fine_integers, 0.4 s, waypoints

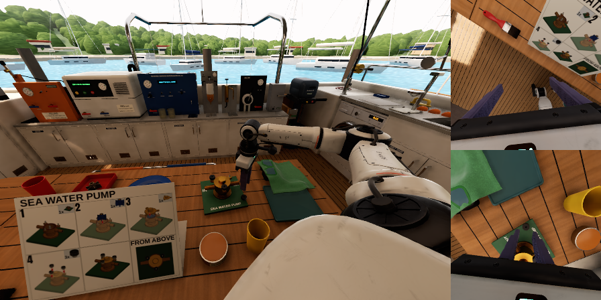R 396 -463 116, 1 0 -100, -29 96 0, 35. L 469 260 310, 0 0 -100, 0 -100 0, 128. Base. Head -46 33. Camera 132 -64 595, 58 -61 -54, -72 -69 0
39618,-46253,11625,-4566,31027,-23,3501,46867,26002,30973,31400,17,-11,12800,0,0,0,-8043,5713

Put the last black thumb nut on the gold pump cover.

39414,-46391,7406,-9618,29912,-87,3501,46876,26002,30974,31407,16,-6,12800,0,0,-1,-8038,5713
